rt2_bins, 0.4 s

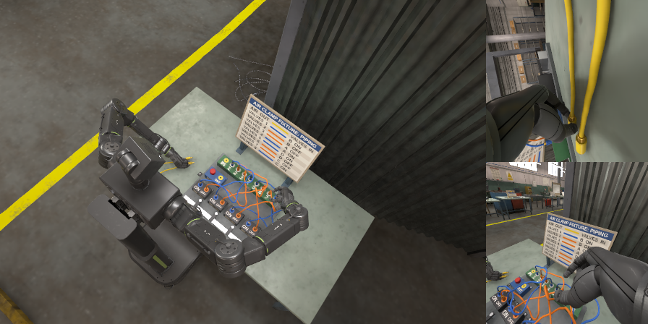R 372 -421 435, -15 55 -82, 97 26 0, 14, tips 13 21 105, 13 58 105, 6 36 62, -8 33 56, -18 33 50. L 377 93 0, 65 -47 -60, 58 81 -1, 2, tips 12 -28 104, 13 -49 105, 5 -37 59, -8 -34 52, -18 -33 47. Base. Camera -108 -485 1652, 38 19 -90, 62 -78 10

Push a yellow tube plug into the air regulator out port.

0 128 128 128 128 128 128 210 128 128 128 128 128 128 128 128 128 128 128 128 128 128 128 128 128 131 128 128 128 255 127 138 135 126 118 135 128 128 126 128 128 126 128 128 126 128 128 128
